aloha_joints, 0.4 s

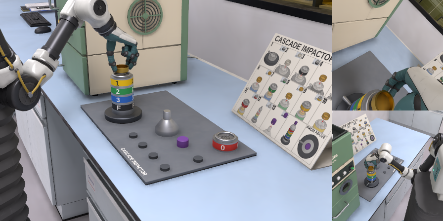R joints 12 0 120 -9 -96 11, 451 -258 183, 0 0 -100, 97 -26 0, 37, tips 15 22 124, 24 75 125, 6 73 125, -10 42 56, -22 42 51. Torso joints 417. Base. Camera -551 -1095 581, 77 51 -39, 56 -83 0
[0.210, 0.002, 2.102, -0.160, -1.676, 0.193, 0.39, 0.015, 0.022, 0.124, 0.024, 0.075, 0.125, 0.006, 0.073, 0.125, -0.010, 0.042, 0.056, -0.022, 0.042, 0.051, 0.417, 0.000, 0.000, 0.000]

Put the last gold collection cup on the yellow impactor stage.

[0.186, 0.006, 2.099, -0.155, -1.650, 0.199, 0.23, 0.017, 0.038, 0.120, 0.023, 0.065, 0.124, 0.006, 0.065, 0.123, -0.010, 0.042, 0.057, -0.022, 0.042, 0.051, 0.417, 0.000, 0.000, 0.000]
